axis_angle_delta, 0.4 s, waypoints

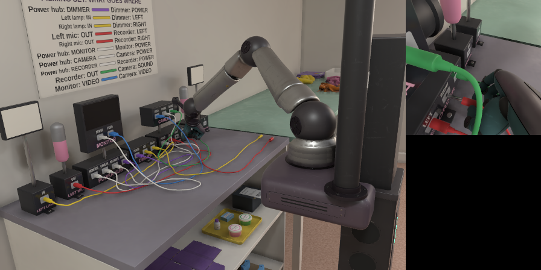R 701 -299 31, 50 7 -86, -1 -100 -9, 2, tips 18 34 106, 18 57 108, 6 45 63, -10 43 56, -22 42 50. Base. Camera -188 905 519, 53 -80 -30, -84 -54 -5

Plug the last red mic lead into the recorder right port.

position: 0.9 0.0 0.1; rotation: -0.95 0.23 -0.21 0.1; gripper: 0.0; thumb: 0.1 0.6 -0.3; index: 0.1 -0.6 -0.3; middle: 0.0 0.0 0.1; ring: 0.0 0.0 0.0; little: 0.1 -0.1 0.1
base: 0.0 0.0 0.0
